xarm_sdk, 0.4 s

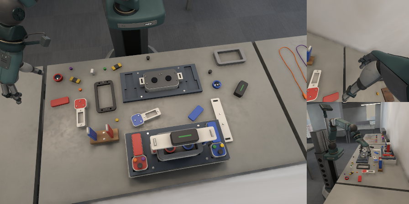R 576 -349 272, -1 -1 -100, 82 -57 0, 92, tips 15 -12 123, 19 106 124, 4 85 123. Base. Camera 918 -6 826, -38 8 -92, 15 99 3
arm.set_servo_cartesian([576.5, -349.3, 271.9, -180.0, 0.5, 55.3])
arm.set_gripper_position(816)
arm.move_thumb(15.1, -12.0, 123.1)
arm.move_index(19.4, 105.5, 124.2)
arm.move_middle(3.9, 85.0, 122.9)
base.move(0.0, 0.0, 0.0)

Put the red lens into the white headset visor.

arm.set_servo_cartesian([576.5, -349.2, 271.9, -180.0, 0.5, 55.3])
arm.set_gripper_position(634)
arm.move_thumb(15.0, -12.0, 123.1)
arm.move_index(15.8, 105.6, 124.2)
arm.move_middle(5.8, 43.0, 78.9)
